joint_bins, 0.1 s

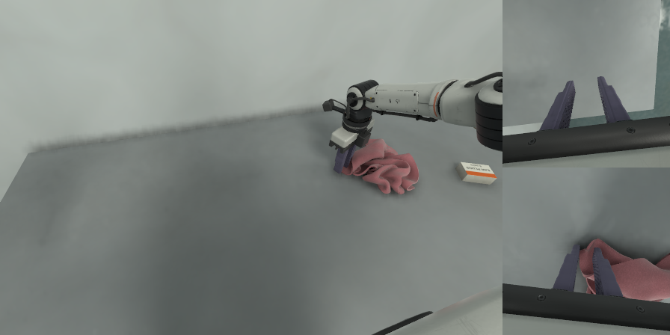R joints 84 45 -117 49 -77 62 -16, 563 -486 171, 4 -9 -100, 32 -94 10, 24. L joints 106 64 -105 104 96 -88 -57, 445 336 354, 0 0 -100, -99 10 0, 40. Torso joints 406. Base. Head -20 46. Camera 145 -27 731, 65 -24 -72, -34 -94 0

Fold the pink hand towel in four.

129 128 126 131 125 127 132 39 128 128 128 128 128 128 128 81 128 128 128 128 128 128
